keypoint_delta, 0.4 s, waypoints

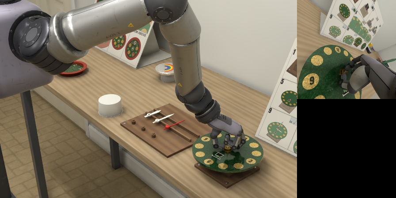R 177 687 1007, 0 100 0, 99 0 -14, 6, tips 14 25 90, 15 50 91, 6 37 53, -8 36 47. Base. Camera 747, -2 47 88, 100 4 0

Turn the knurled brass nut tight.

R497502499514500512488500488t501508497i501494497m500500501r500500500 B500500500
